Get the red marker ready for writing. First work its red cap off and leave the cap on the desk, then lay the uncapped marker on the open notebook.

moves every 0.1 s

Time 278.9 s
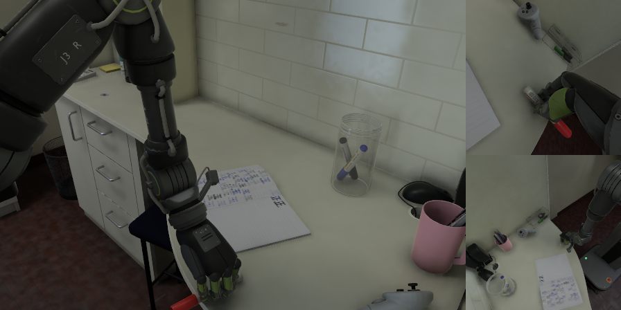C530 R494637372499600503567503426012t516534613i525563613m507561614r489558611l472559599e463515381

R500501501t503523491i499491498m499494498
R502501502500501500500t504526489i499489497m499493497r500497499
R505501503501502500500
R507501505
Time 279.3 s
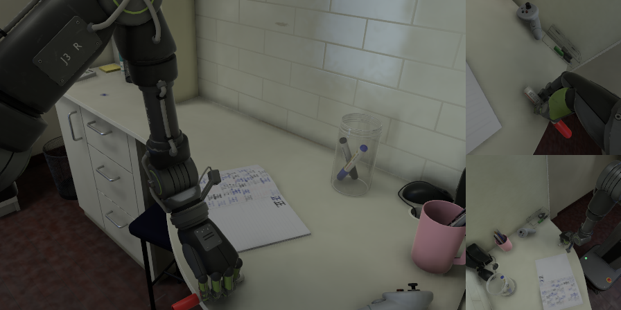C530 R495637372499600503566503425011t516534613i525563613m506560614r489558611l472559599e464515380

R508501506501501499500m500494498
R507501506
R506501505
R507501506
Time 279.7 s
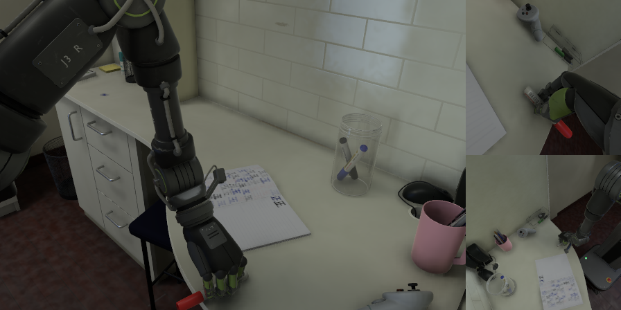C530 R496637373499600503565503424011t516534613i525562613m506560614r489558611l472559599e465516379

hold
hold
hold
R507501506
R508501507
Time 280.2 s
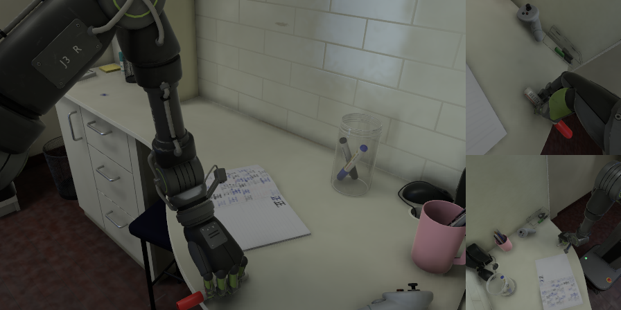C530 R497636374500600504565503424011t515534613i525562613m506561614r489558611l472559599e465516379

hold
hold
hold
R501494501496500506500
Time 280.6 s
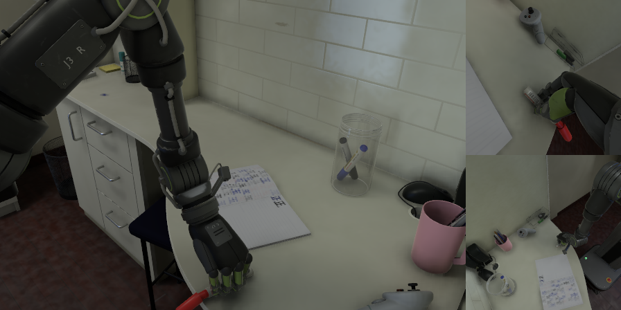C530 R499637375500600503565503424011t516534613i525562613m506560614r489558611l472559599e465516379

R503488503492500512500t504524490i499491497m500495498
R509488507494500511500t504523491i499492498
R516492511t504522492
R520494515501500498500t504520492
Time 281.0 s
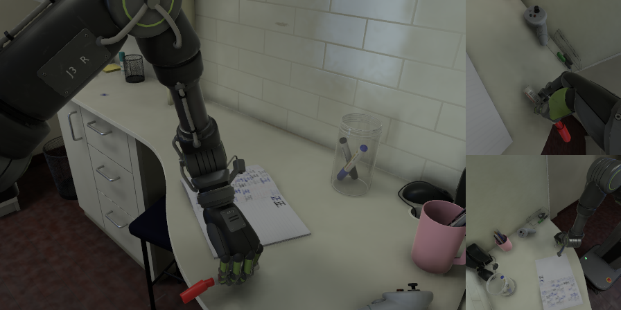C530 R502633377487599496565505424012t516535613i525564613m506561615r489558611l472559599e470516371

R522494517504500494500
R522494516506500491500
R522494515508500488500t503519493e493499511
R518495512509500486500e488497516
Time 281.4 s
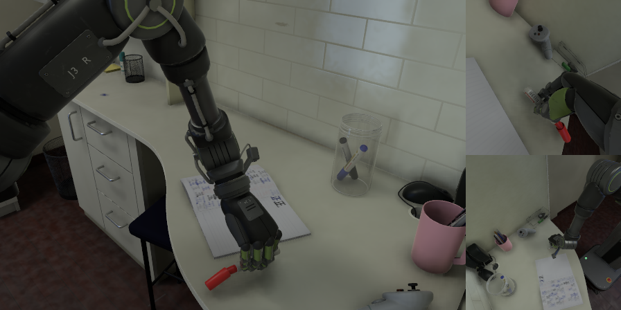C530 R512631384499600504565504424012t517534613i525563613m506561615r489558611l472559599e469516374

R512495509509500485500
R509495507510500484500t502519493m500495498
R508494506510500484500
R507493506510500485500
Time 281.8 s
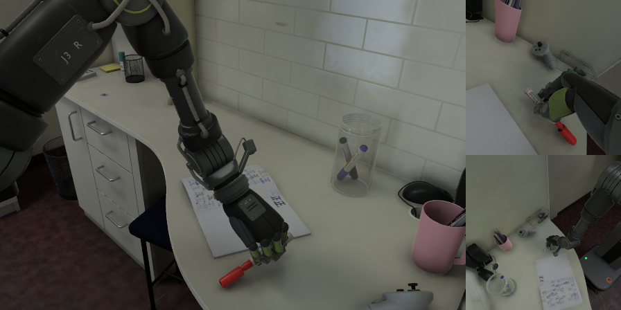C530 R518629388520596518566500425012t516534613i525563613m506561615r489558611l472559599e462516382

R507492506510500486500
R510494508507500491500
R513498509503501495500
R515500511
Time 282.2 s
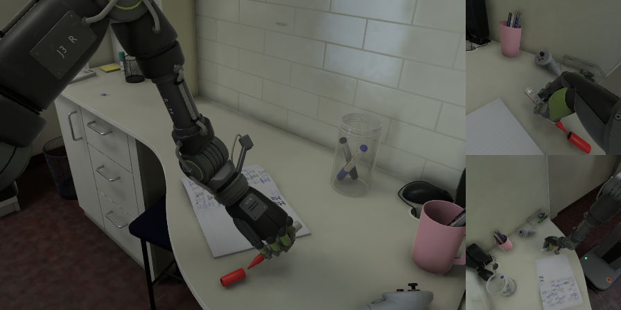C530 R523627392533590527566499425012t516534613i525563613m506561615r489558611l472559599e459517387

R514501510e504507503
R508500506
R502499502
R499499500
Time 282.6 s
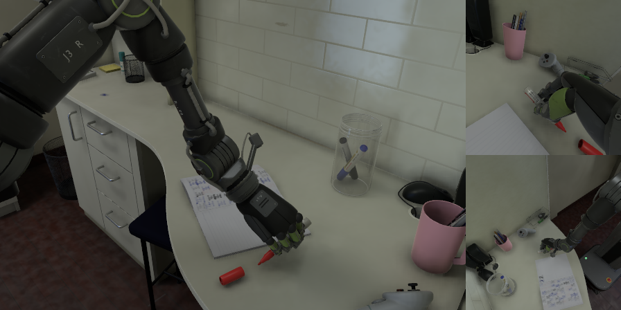C530 R527627394534590527565499424012t516534613i525563613m506561615r489558611l472559599e460519388

hold
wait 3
R498499500
hold
hold
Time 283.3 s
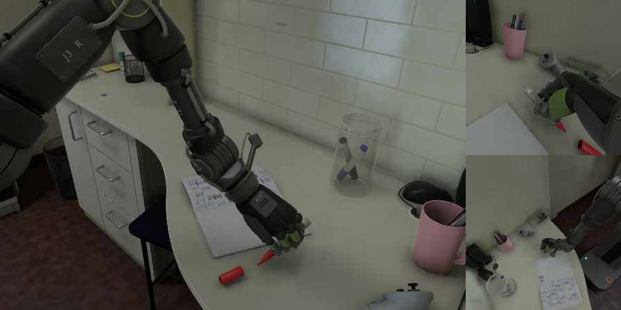C530 R526627394534590527565498424012t516534613i525563613m506561615r489558611l472559599e460519388

hold
R500489506498500504500
R500481512495500508500
R494486520493499510500
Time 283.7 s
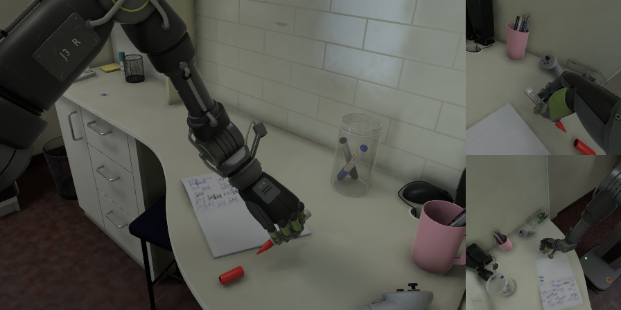C530 R527623397529593524565499424012t516534613i525563613m506561615r489558611l472559599e461516384

R487498526492499512500
R483506529492500512500
R482510530492500512500
R482511529492500512500
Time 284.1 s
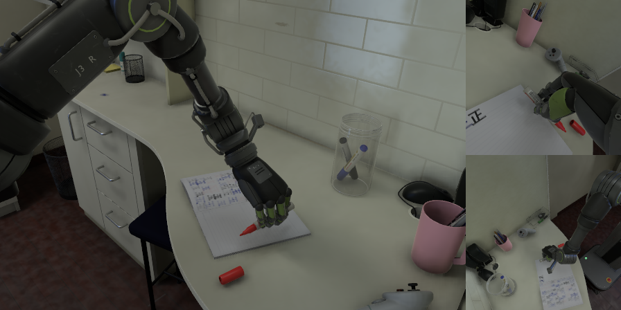C530 R519626409510599511565502424012t516534613i525563613m506561615r489558611l472559599e466520382

R482512529492500511500
R483515526493500510500
R485518522495499509500
R491517513
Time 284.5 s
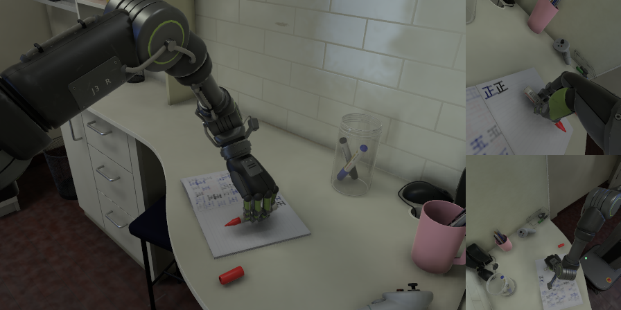C530 R512633419496600502565504424012t516534613i525563613m506561615r489558611l472559599e469531387

R497514504500500502500
R499508500500500500500
hold
hold
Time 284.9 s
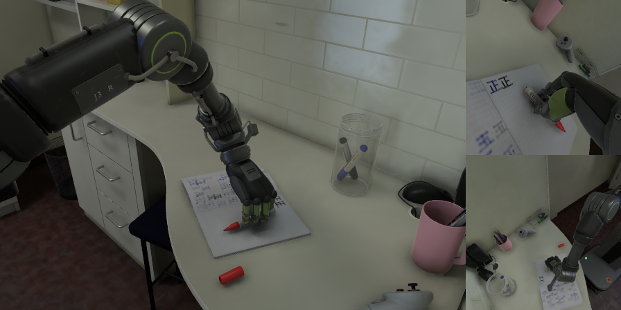C530 R512635419496600501565504424012t516534613i525563613m506561615r489558611l472559599e470534388

R499501500t502514496i499494499m500496499r500498499
Rt500505499i500498500m500499500r500499500
Rt500499500i500501500m500501500r500501500
Rm500502500r500502500l500502500
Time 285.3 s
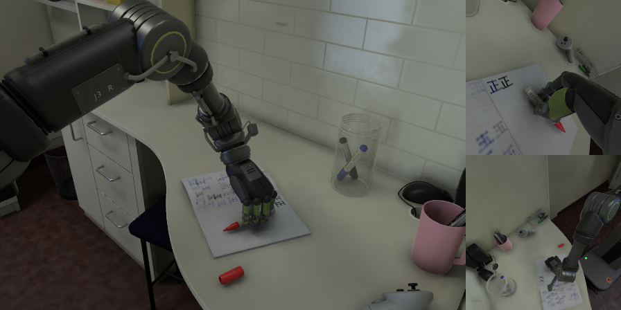C530 R512635419496600501565504424014t516532614i525564613m506561614r489559611l472559599e470534388

Rt500499499i500502500m500503500r500503500l500503500
Rt500499499i500503500m500504500r500503500l500503500
Rt500495499i500507501m500507500r500507500l500508501
Rt500494500i500507501m500509500r500510500l500510500
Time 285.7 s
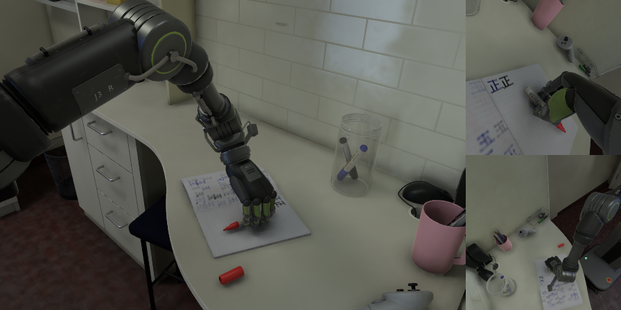C530 R512636419496600501565504424021t516529613i525569613m506564613r489564611l472565599e470534388

Rt500496501m500512501
Rt500500501m501512501r500507501l500506500
R499498499t500499500i500503500m501513501r500506500l500506500
R499492499t500496500i500507500m501516500r500508500l500508499e497494500
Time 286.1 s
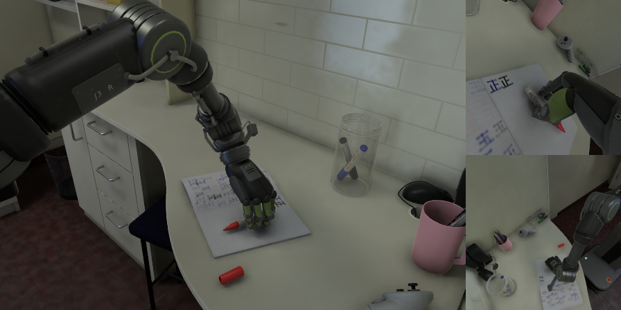C530 R512635419496600501565504424032t516527614i525573614m507577614r489573611l472574599e469534388

R499484499i500506500m500513500e496488498
R497477498501500498500m500502500
R493473496503500496500m500495500
R489472492505501493500m500493500
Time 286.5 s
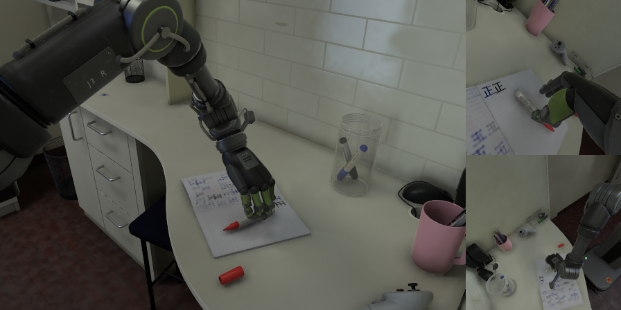C530 R511626418500600505565503424041t516523614i525578614m507582614r489578611l472578599e467526386

R485473489506501490500
R482473487507500489500
R480472486508500488500
R480470485508501488500e465468491
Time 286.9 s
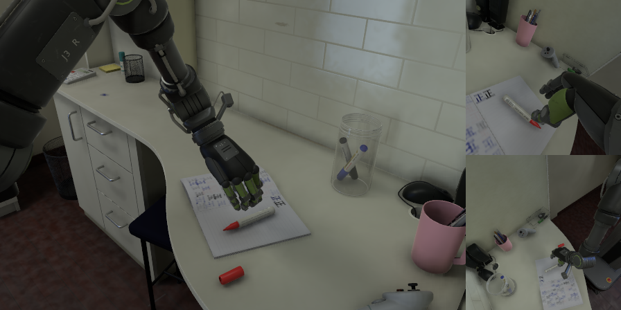C530 R504614412516597516565501424040t516522614i525578614m507579614r489578611l472578598e458512382

R481471485507501488500
R488482490504501492500
R495494497
hold
